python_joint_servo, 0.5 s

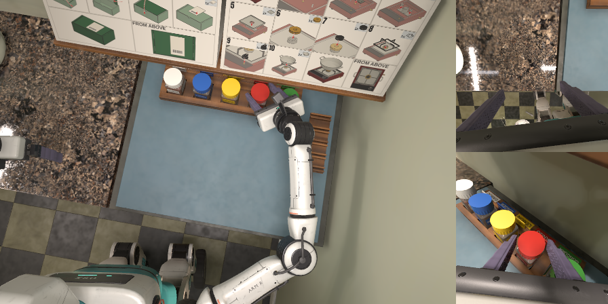R joints 87 62 -80 66 105 -54 -28, 677 -428 130, 64 31 -70, 43 -90 -1, 69. L joints 116 34 -80 87 -68 114 -120, 440 175 279, 0 0 -100, 0 -100 0, 128. Torso joints 372. Base. Camera 332 -328 1158, 15 0 -99, 2 -100 1
right.servo_j([1.514, 1.087, -1.394, 1.152, 1.840, -0.947, -0.483])
right.gripper.move(0.069)
left.servo_j([2.027, 0.599, -1.402, 1.527, -1.182, 1.994, -2.096])
left.gripper.move(0.128)
torso.move(0.372)
base.move(0.000, 0.000, 0.000)

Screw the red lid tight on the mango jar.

right.servo_j([1.523, 0.974, -1.364, 0.856, 2.055, -1.150, -0.927])
left.servo_j([2.028, 0.598, -1.402, 1.524, -1.181, 1.996, -2.097])
